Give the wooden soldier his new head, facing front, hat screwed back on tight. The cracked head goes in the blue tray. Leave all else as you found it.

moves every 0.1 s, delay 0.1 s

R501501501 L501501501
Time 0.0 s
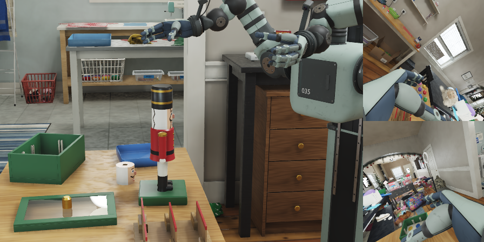C514 R482538646442535427421495561080t513490603i518589604m503590605r489590602e544503722 L546532548404488474479470593081t513510603i518411604m503411605r489410602e640507573

hold
Li501500500r500509501
Lm501500500r500536496
Li502500500m502500500r502554473
Lr502546457
Lr502523461
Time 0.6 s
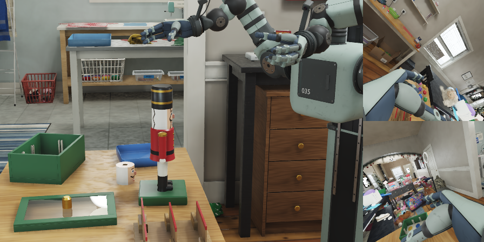C514 R482538647442535427421495561080t513490603i518589604m503590605r489590602e544503722 L546532548404488474479470593081t513510603i519411604m504411605r489444598e640507573

Lr501505479
Lr500501493
Lr500500496
R501498500 L501498501r500499496
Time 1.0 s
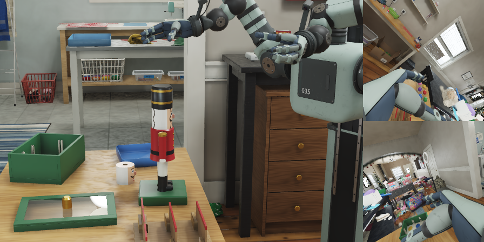C514 R482538647442535427421495561080t513490603i518589604m503590605r489590602e544503722 L546532548404488474479470593081t513511603i520411604m505411605r492467559e640507573

R501491500e500491499 L501491501e501491500
R502483501e500482500 L501483501e500482500
R502477501e501477500 L502477501e501478500
R501476501e501478501 L502476501e502479500
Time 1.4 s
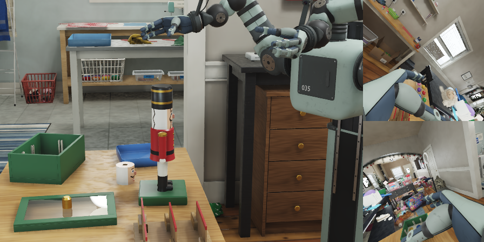C514 R482534646442535427421495561080t513490603i518589604m503590605r489590602e544500722 L546527548404488474479470593081t513511603i520411604m505411605r492466555e640503573

R501477501e501479501 L501476501e502479500
R501480501e500480500 L501480501e500480500
R501481500e499480499 L501482501e500480500
R501486500e498481498 L501487501e498481499
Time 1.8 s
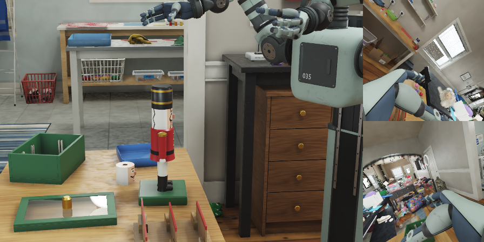C514 R482524647441535427421495561080t513490603i518589604m503590605r489590602e545490722 L546517548404488474479470593081t513511603i520411604m505411605r492466555e640494573

R501493501e498487498 L501494501e497487499
hold
hold
hold
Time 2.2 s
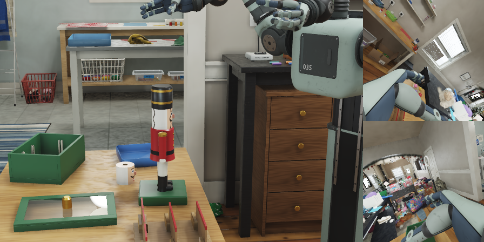C514 R482520646442535427421495561080t513490603i518589604m503590605r489590602e544485722 L546513548404488474479470593081t513511603i520411604m505411605r492466555e639488573

L501499501
hold
B505502496
B513505489
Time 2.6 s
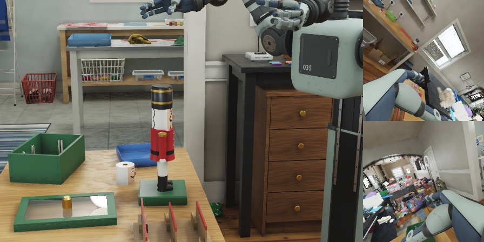C514 R482520647442535427421495561080t513490603i518589604m503590605r489590602e544485722 L546513548404488474479470593081t513511603i520411604m505411605r492466555e640489573

B524508481
R498503496 B533511474
B541513467
B547515463
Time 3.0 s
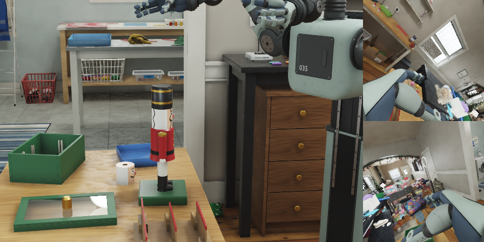C514 R475519647438535430424495565080t513490603i518589604m503590605r489590602e541485718 L534513545403487479484470594081t513511603i520411604m505411605r492466555e628489565

B551516460
B552517458
B551516459
B548515461
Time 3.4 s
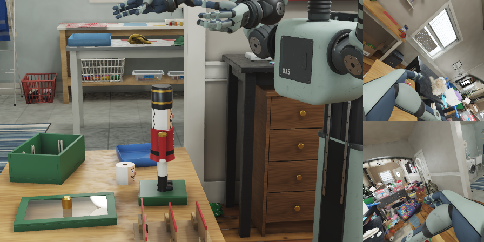C514 R460520646431535437431495572080t513490603i518589604m503590605r489590602e533485710 L508514539401488489493470595081t513511603i520411604m505411605r492466555e601489548

B543514465
B536512471
B527509478
B518506486
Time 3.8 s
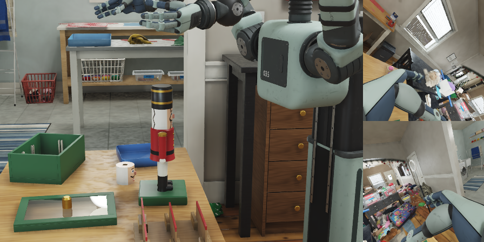C514 R444520649424535446441495580080t513490603i518589604m503590605r489590602e525485705 L478514537401488502505470595081t513511603i520411604m505411605r492466555e576488536

B508503494
hold
hold
hold
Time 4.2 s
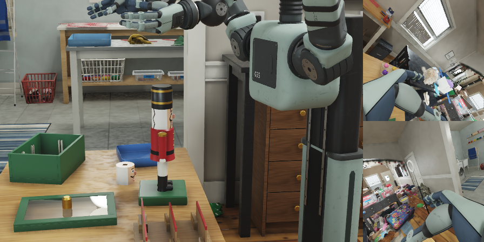C514 R439520651422535448443495582080t513490603i518589604m503590605r489590602e523485704 L471513538401488504508470595081t513511603i520411604m505411605r492466555e570488533

hold
hold
hold
hold
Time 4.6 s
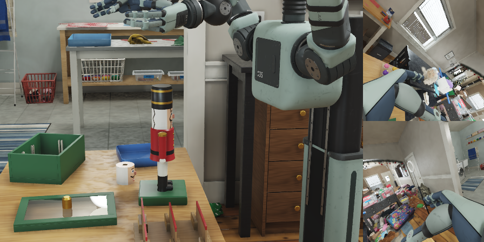C514 R441520650422535448443495582080t513490603i518589604m503590605r489590602e523485703 L473513537401488504508470595081t513511603i520411604m505411605r492466555e570489533

hold
hold
R503501498500499500500 L503501500499501498500
R503502497501498499500 L503502500498502494500t500498501i500504501m500502500
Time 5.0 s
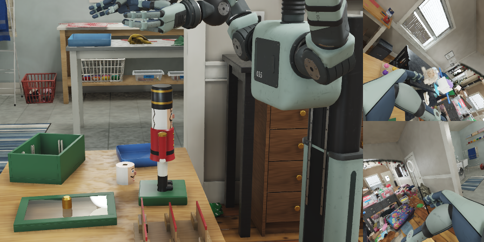C514 R441520651422535448443495582080t513490603i518589604m503590605r489590602e523485704 L473513538401488504508470595081t513511603i520411604m505411605r492466555e570488533

R504504497502497498500 L503503502497503489500t500495501i500508501m500505500
R505505496502495497500t500502501i500498501m500498500r500498500 L504503503495504485500t500492501m500508500
R506506495502493497500t500505501i500495501m500495500r500495500 L505504505493507480500t500493501i500505500m500505500
R507508494503491496500t500504501 L506504507491510476500t500494500i500503500m500505500
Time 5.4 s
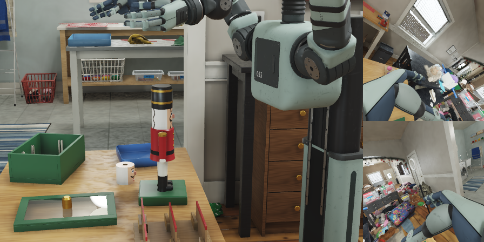C514 R442521649426539445439495579080t513490603i518589604m503589605r489590602e523486706 L473515539400503509508474596077t513506604i520418605m505415605r492466555e574489531

R508510492504489495500t500503501i500498500m500499500r500496500e493515519 L505505507490513475500t500497500m500502500
R508511491504488494500t500508501i500497501m500499500e488520521 L504505506489515475500t500486501i500507501m500507500r500500499e504505493
R509514490504486493500t500501500i500499500m500498500r500499500e487524522 L504506506489518476500t500499500i500501500m500502500r500500501e499508491
R510516489504485493500m500498500e487526521 L503507506489520477500r500500501e498506494
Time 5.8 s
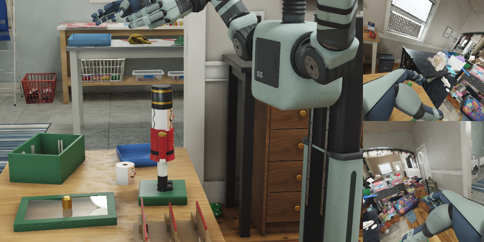C514 R444525647436545438429496570078t513494605i518584605m503586605r490585602e521492714 L475517542409536521516483597068t513500605i520421605m505419605r492466555e579490529

R511516488503484494500e488527519 L503507506489523479500m500499500r500500501
R512516488503483494500i500501500e489526517 L504506507489525480500
R512517488502483494500i500501500e491523514 L504506507489526482500
R512518487501484495500 L503507507489528484500t500501500
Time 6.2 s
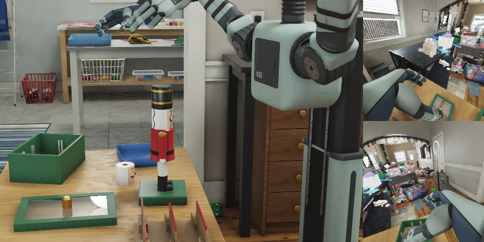C514 R449533641460555427413502549076t513495604i518583605m503584605r490584602e517503723 L477521546440570538545490589065t513499605i520422605m505421605r492466556e579491527

R512518487500485496500 L502508507489531486500
R511518487500485496500 L503508507490532487500
R512518486499485497500 L503508508490534489500
R512518487498486498500 L503508509490535491500
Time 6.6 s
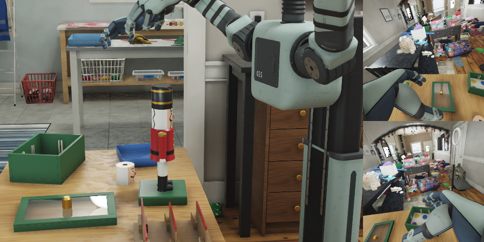C514 R454541635482558420404508528076t513495604i518584605m503584605r490584602e515510727 L478524550477587544578490562066t513500605i520422605m505421605r492466556e575491528

R512518488497487498500 L503508509491536493500
R513518487496488498500 L504508509491536495500
R513518486496490499500 L504508508492537497500
R512519487495491500500 L504509508493537498500
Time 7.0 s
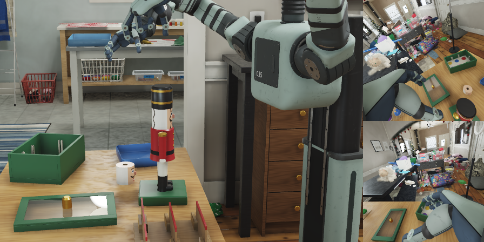C514 R460548629500555416401512508076t513495604i518584605m503584605r490584602e513517730 L480528554508594534598486515066t513500605i520422605m505421605r492466556e570489532

R512519487495491500500 L505509509493537499500
R513519487494492500500 L505508510493538500500
R513519487494493501500 L505508510494538501500
R513519487494495501500 L506508509495538502500
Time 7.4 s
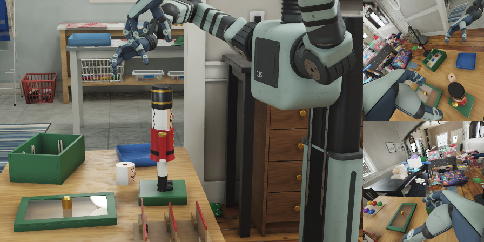C514 R465556623512548413401512493076t513495604i518584605m503584605r490584602e511523731 L482531557524596514591483461066t513500605i520422605m505421605r492466556e563488537

R514519486494496501500 L506508508496538503500
R514519486494496502500 L507509508497538504500
R514520486494498502500 L507509508498538505500
R513519486494499502500 L507508508499538505500
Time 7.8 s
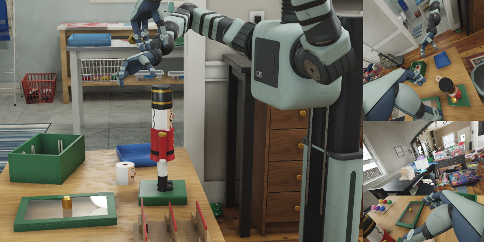C514 R470564617517540410402509485076t513495604i518584605m503584605r490584602e508529730 L484534561521597494556482419066t513500605i520422605m505421605r492466556e558487542

R514519486494500502500 L507507508499538504500
R514520487495501502500 L507508507499538505500
R514519487495502502500 L507508507500538505500
R513518487495503502500 L507508507501538505500
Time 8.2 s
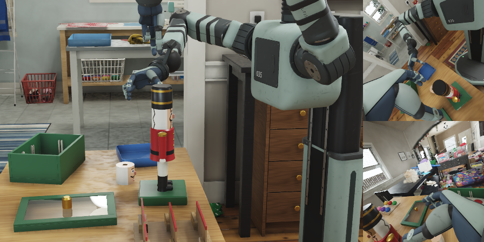C514 R475572612516533407401505485076t513495604i518584605m503584605r490584602e502534726 L485537564507598483503483402066t513500605i520422605m505421605r492466556e555487547

R512516488496503502500 L507508506502538504500
R512514490497503502500 L507508506502538503500
R511513491497503501500 L507508506503537503500
R509511492498503501500 L506508506503536503500
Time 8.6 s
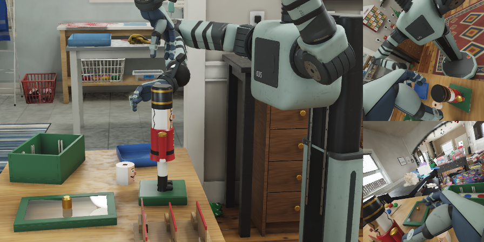C514 R479578607512529405401502488076t513495604i518584605m503584605r490584602e496543720 L487540567492599485456483412066t513500605i520422605m505421605r492466556e551487551

R507509493499503501500 L506506504503531502500
R506507495499502501500 L505505503502524501500
R505505496499502501500 L504504502502516501500
R504504498 L503503501501510501500e494502507
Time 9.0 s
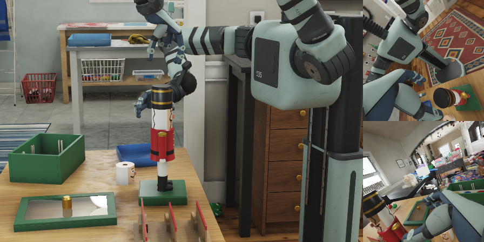C514 R482582604507526404400500493076t513495604i518584605m503584605r490584602e493550714 L488543570483599496417484447066t513500605i520422605m505421605r492466556e548488555

R503503498 L502502500500505500500
hold
hold
L502501499
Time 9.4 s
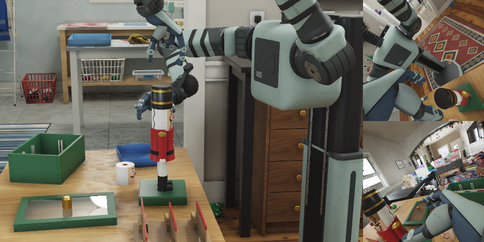C514 R483583603506526404400500494076t513495604i518584605m503584605r490584602e492552713 L489543571483598499412484455066t513500605i520422605m505421605r492466556e548487557

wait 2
R503501500 L503501499
R504501499 L504501499
R504502499
hold
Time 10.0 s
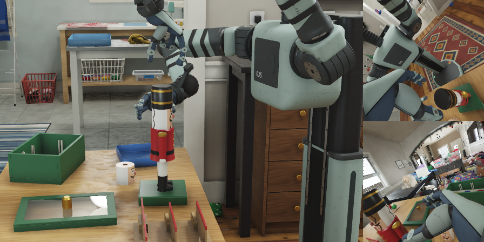C514 R483583603506526404400500494076t513495604i518584605m503584605r490584602e492552713 L489543570483598499412484455066t513500605i520422605m505421605r492466556e548487557

hold
R503503494 L501504500501500499500m500501500
R505505488t500502500i500499500m500498500r500498500 L499508500501500497500t500498500i500501500
R507508479t500503500m500499500r500497500 L497515500501499494500t500491501i500504501m500505500r500500498
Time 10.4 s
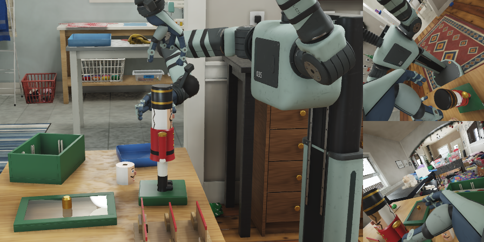C514 R483583603506526404400500494076t513495604i518584605m503584605r490584602e492553712 L489543570483598499412484455066t513500605i520422605m505421605r492466556e548488556

R509512470t500513502i500493501m500496500 L495520501501499491500t500499500i501500500m500501500r500500499
R509515464500501500500t500501500i500498500m500498500 L495523501501499491500t500492500i500504500m500504500r500500499
R510515462t500506501i500497501m500498500r500499500 L496524501501499492500t500503499i500499499m500499500r500500501
R510513464499501500500t500495499i500502499m500499500r500499500 L499523501500500495500
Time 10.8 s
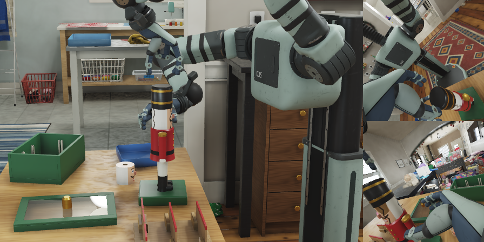C514 R486588590505526404400500494065t513503606i518579606m503581605r490581602e487559697 L487551571495600500412495454059t513496605i520424606m505424605r492466555e540494556

R508510468t500500499i500499500e499513468 L501521501500500498500i500498500
R506508474t500508500i500495500m500496500 L502519501t500502500
R505506480t500498500i500501500m500499500r500499500 L502517500
R503505486t500500499i500498500m500496500r500495500 L502513499
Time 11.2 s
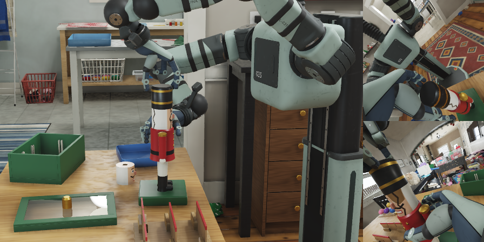C514 R488592576505525403400500495064t513502605i518579606m503580605r490581602e486566682 L486561572500600500412500453062t513498604i520423605m505424605r492466556e536499556

R502504491t500501499i500496499m500494500r500492500 L502509499
Rt500507499i500491499m500490500r500490500 L502505500
R503501499t500510500i500491500m500489500r500489500
Rt500504500i500499500m500499500r500499500
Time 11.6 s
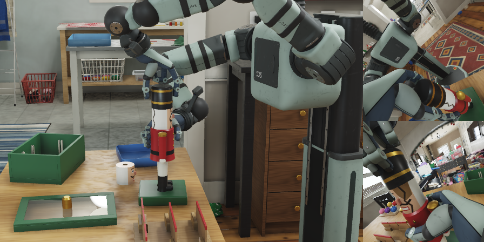C514 R488594572505525403400500495058t513504604i518575606m503575605r490575602e486566678 L486564572500600500412500453062t513498604i520423605m505424605r492466556e535500556

Rt501515499i500494500m500498499r500498500
Rt502528496i500488499m500495499r500497500
Rt502531494i499484498m500491498
Rt502531493i499480498m500487498r500495500
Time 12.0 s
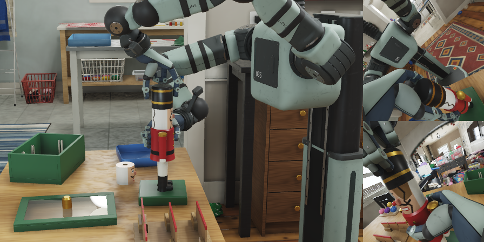C514 R488594572504525403400500495052t513508604i518573605m503574605r490573602e486566678 L486564572500600500412500453062t513498604i520423605m505424605r492466556e535500556

Rm500486498
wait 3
L503501499t500496500i500503500m500504500
L504501499t500493500i500506500m500507500
Lt500490500i500509500m500510500
Lt500489500i500511500m500511500
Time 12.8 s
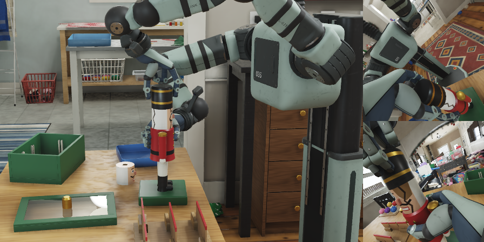C514 R488594572505525403400500495050t513509605i517572605m503573605r489573602e486566678 L486565572500600500412500453057t513495604i520426605m505427605r492466556e535499556

Lt500501500i500503500m500501500
Lt500492500i500502500m500504499r500500499
Lt501481497i499506499m500508497r500500497
Lt502474495i499511499m500512497
hold
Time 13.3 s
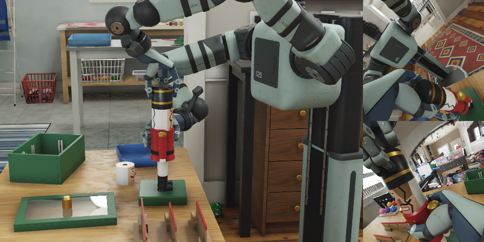C514 R488594572505525403400500495050t513510605i517572605m503573605r489573602e486566678 L486565572500600500412500453047t513490605i520430606m505431605r492466555e535499556

L503501500500499500500t502474494i499515498m500515497r500500498
L503501500500489500500r500500498
L502501499500476500500r500500498
L502501499500460500500i498514498r500500498
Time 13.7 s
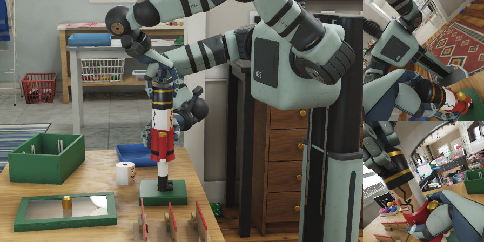C514 R488593572505525403400500495050t513509605i517572605m503573605r489573602e486566678 L487565572500600500415500447045t513488605i521431605m505431605r492466552e536499555

L502501499500449500500
L502501500500445501500r500499498
Rt501531492m500487498r501494500 L502501500500444501500e535501460
L502501500500443500500
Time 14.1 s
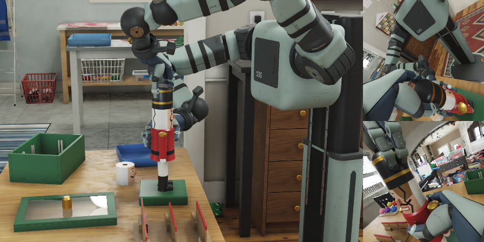C514 R488593572505525403400500495050t513509605i517572605m503573605r489573602e486566678 L487565571500600500469500405045t513489605i521431605m505432605r492466550e547498539

L501501500500444500500r500499498
R502501500 L501501500500444501500
L501501500499443501500
L501501500500443500500
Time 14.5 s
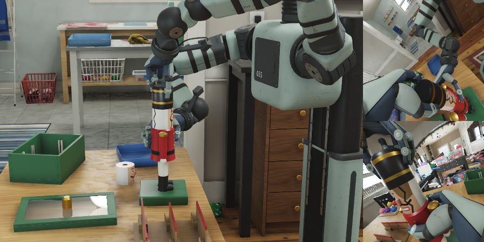C514 R488593572505525403400500495050t513509604i517572605m503573605r490573602e486566678 L487565571500600500551500414045t513489605i520432605m505432605r491465548e563497526

L501502500500444500500e504484516
L500502500499444500500
L500502500499443500500
L500502500499443501500
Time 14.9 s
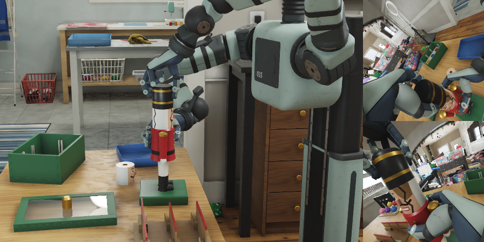C514 R488593572505525403400500495050t513509604i517572605m503573605r490573602e486566678 L487564571501600500598499482045t512489605i520432605m505432605r491464547e567490533

L500502499499443501500
L500501499500443500500e467492563
L500501499500444500500
L500501499500454500500
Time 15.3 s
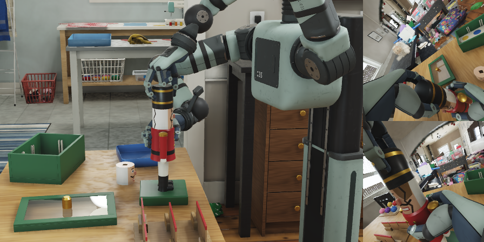C514 R488593572505525403400500495050t513509604i517572605m503573605r490573602e486566678 L487564572500600500579500562045t512490605i520433605m505433605r491464547e557482558

L501501499499467500500t502479496i499508499m500509498r500499500
L501502499500482500500t501493500i500503500m500503500r500499500
L501502499500494500500t501500500i500499500m500499500r500501500
Lt501500500r500501500
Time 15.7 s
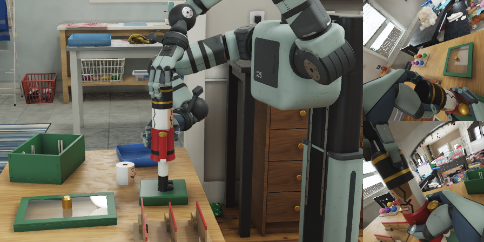C514 R488593572505525403400500495050t513509604i517572605m503573605r490573602e486566678 L487564572500600500540500592045t512491604i520433605m505433605r491464547e549484572

L501501500500500500500t501500500i500498500m500499500
Li500498500m500498500
Lt501501500i500496500m500497500
Lt501503500m500496500
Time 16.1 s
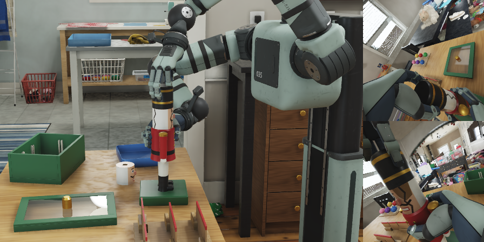C514 R488593572505525403400500495050t513509604i517572606m503573605r490573602e486566678 L487564571500600500538500592050t511493604i521431605m505432605r491465547e549484572

hold
L501501499500503500500m500499500
L501501499500519499500t501500500r500501504
L502501499501538499500t500498500r500502505
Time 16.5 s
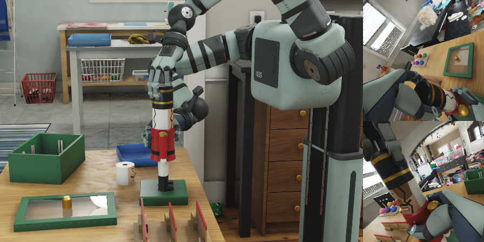C514 R488593572505525403400500495050t513509604i517572606m503572605r490573602e486566678 L486564572500600500543500590056t512496604i521428605m505428605r491465547e549484572

L503501499501551500500r500502505e526496449
L503501499501557500500r500500505
L502501500501558500500
L502501501501559500500t500499500
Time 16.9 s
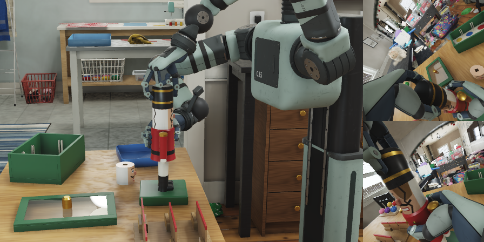C514 R488593572505525403400500495050t512509604i517571606m503572605r490573602e486566678 L487564571501600500594499535054t513495604i520428605m505428605r492467554e560482552

L502501500501560500500
L501501499501560500500
L501501499501560500500
L501501500501560500500e483520488
